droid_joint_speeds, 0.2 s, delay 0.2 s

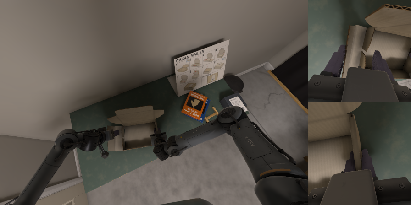R joints 52 19 -127 98 6 -76 117, 353 -47 32, 64 0 -77, 2 -100 1, 13. L joints 0 45 -24 119 -71 -49 114, 356 225 132, 26 -17 -95, 2 -98 18, 60. Torso joints 758. Base. Head -8 68. Camera 217 -8 886, 37 -5 -93, -14 -99 0

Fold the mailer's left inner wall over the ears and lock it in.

[0.00, 0.00, 0.00, 0.00, 0.00, 0.00, 0.00, 1.00, -0.28, 0.38, 0.26, 0.01, 0.24, 0.19, -0.26, 0.37, 0.000, 0.000, 0.000, 0.00, 0.00, 0.00]
